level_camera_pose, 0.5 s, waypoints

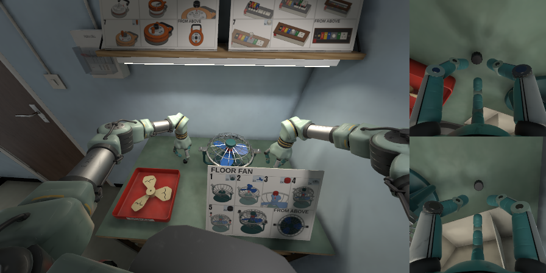R 350 571 433, -1 100 0, 57 0 -82, 37, tips 0 -27 147, 23 13 147, -23 13 147. L -120 617 540, 0 100 0, 52 0 86, 37, tips 0 27 147, 23 -13 147, -23 -13 146. Base. Head 13 41. Camera 1541, 0 66 75, 100 0 0
R588643358499600500557500418037t500500500i500500500m500500500 L470654385500600500552500586037t500500500i500500500m500500500 B500500500 E500500

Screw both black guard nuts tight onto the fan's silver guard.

R589654358499600500553501415038i501501500m499501500 Li500500499 E499500
